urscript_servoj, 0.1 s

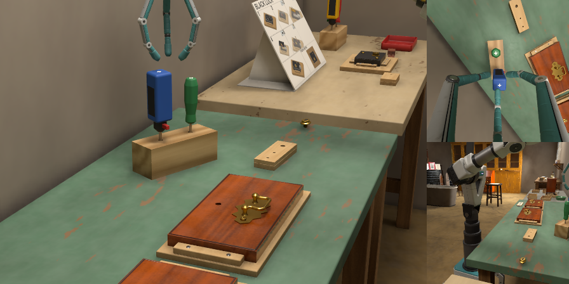R joints 123 10 -118 42 -55 96 84, 691 -39 1100, -1 1 -100, -55 83 1, 44, tips 0 -27 200, 25 15 200, -26 14 199. Torso joints 283. Base. Camera -46 1257 1428, 41 -85 -33, -90 -44 1
servoj([2.1503, 0.1692, -2.0562, 0.7396, -0.9631, 1.6791, 1.4717])
rq_move(191)
set_thumb([0.000, -0.027, 0.200])
set_index([0.025, 0.015, 0.200])
set_middle([-0.026, 0.014, 0.199])
set_torso([0.283])
set_base([0.000, 0.000, 0.0000])

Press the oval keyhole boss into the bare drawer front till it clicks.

servoj([2.2072, 0.3673, -2.0848, 1.0117, -0.9864, 1.6064, 1.5757])
rq_move(200)
set_thumb([0.000, -0.024, 0.199])
set_index([0.022, 0.012, 0.199])
set_middle([-0.022, 0.012, 0.199])
set_base([0.000, 0.000, 0.0002])
